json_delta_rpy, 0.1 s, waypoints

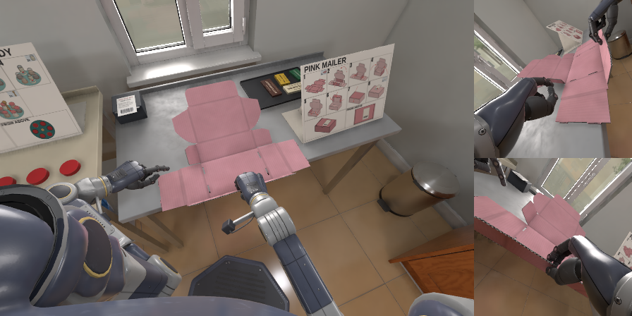R 380 47 816, 29 16 -94, 83 45 33, 0, tips 16 39 124, 26 51 124, 6 51 125, -10 41 57, -22 41 52. L 349 347 828, 34 -22 -91, -76 50 -41, 0, tips 33 -78 94, 29 -110 121, 5 -40 64, -10 -38 59, -22 -38 55. Base. Head 10 57. Camera 100 14 1429, 54 10 -83, 18 -98 0

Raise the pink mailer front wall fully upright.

{"right": {"position": {"x": 26.3, "y": 12.8, "z": 1.7}, "rotation": {"roll": -4.4, "pitch": 7.8, "yaw": 0.5}, "thumb": {"thumb_x": 4.6, "thumb_y": 35.4, "thumb_z": -19.2}, "index": {"index_x": -6.4, "index_y": -15.0, "index_z": -8.1}, "middle": {"middle_x": -2.1, "middle_y": -17.0, "middle_z": -10.6}, "ring": {"ring_x": -0.5, "ring_y": 1.7, "ring_z": -1.1}, "little": {"little_x": 0.4, "little_y": 0.0, "little_z": 0.0}}, "left": {"position": {"x": 0.3, "y": 0.1, "z": -0.2}, "thumb": {"thumb_x": -0.2, "thumb_y": -0.7, "thumb_z": -0.1}, "index": {"index_x": 0.6, "index_y": 0.4, "index_z": 0.5}, "middle": {"middle_x": 0.0, "middle_y": 0.0, "middle_z": -0.1}, "ring": {"ring_x": -0.1, "ring_y": -0.1, "ring_z": -0.2}, "little": {"little_x": 0.5, "little_y": 0.3, "little_z": 0.4}}, "base": {"forward": -0.4, "left": 0.5, "turn_left": 0.0}}
